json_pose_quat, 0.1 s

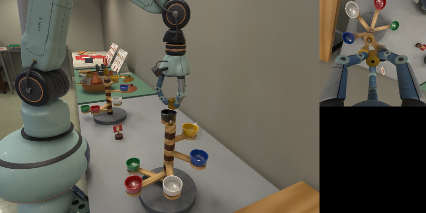R 357 -223 367, 1 0 -100, 5 100 0, 25, tips 0 -21 146, 18 11 146, -16 9 145. Base. Camera 73 -714 595, 40 83 -40, 91 -42 2
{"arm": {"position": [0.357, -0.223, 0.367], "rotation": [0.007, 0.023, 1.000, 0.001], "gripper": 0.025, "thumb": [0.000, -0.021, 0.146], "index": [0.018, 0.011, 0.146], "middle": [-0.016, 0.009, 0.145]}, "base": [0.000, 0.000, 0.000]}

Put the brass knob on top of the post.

{"arm": {"position": [0.349, -0.228, 0.367], "rotation": [0.003, 0.009, 1.000, -0.001], "gripper": 0.010, "thumb": [0.000, -0.010, 0.141], "index": [0.005, 0.001, 0.138], "middle": [-0.005, 0.003, 0.139]}}
